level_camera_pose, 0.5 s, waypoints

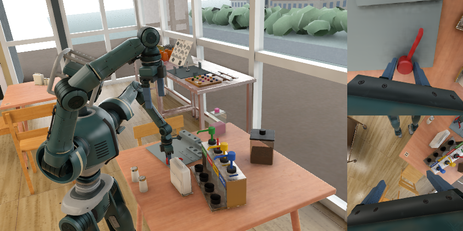R -91 337 976, 0 100 0, 30 0 95, 110. L -110 959 1593, 0 100 0, 26 0 -96, 43. Base. Camera 1804, -3 38 92, 100 8 0
R477584494500600500530500595110 L472740648500600500526500404043 B500500500

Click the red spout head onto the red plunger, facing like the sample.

L472740648500600500526500404028
